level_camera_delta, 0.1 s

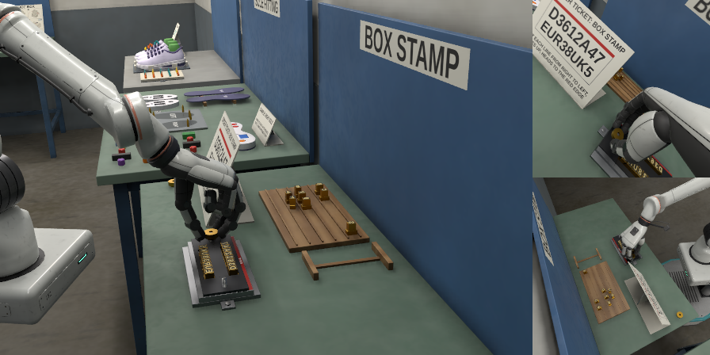R -132 513 1083, 3 100 2, 90 -3 43, 21, tips 21 43 177, 34 84 178, 9 85 178, -14 60 80, -31 60 72. Base. Camera 563, -1 35 94, 100 4 0

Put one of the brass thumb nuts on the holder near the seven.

R500500500499499499502t500499500i500502500m500501500r500499500l501499500 B500500500
